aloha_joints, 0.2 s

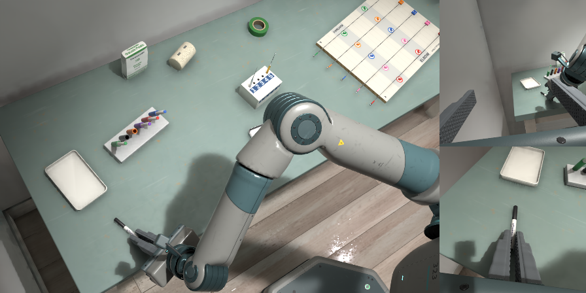R joints 111 2 -127 94 -112 74 125, 728 -36 19, 62 -31 -72, -45 -90 0, 8. L joints 26 40 12 124 -96 64 -16, 616 278 227, 69 -72 -9, -72 -69 -4, 128. Torso joints 547. Camera 645 231 1133, -4 -45 -89, -97 -21 15
[0.449, 0.690, 0.202, 2.160, -1.677, 1.125, -0.271, 1.00, 1.933, 0.030, -2.223, 1.647, -1.950, 1.285, 2.187, 0.06, 0.547]

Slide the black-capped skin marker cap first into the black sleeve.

[0.449, 0.690, 0.202, 2.162, -1.678, 1.125, -0.270, 1.00, 1.992, 0.104, -2.177, 1.701, -1.936, 1.278, 2.217, 0.00, 0.547]
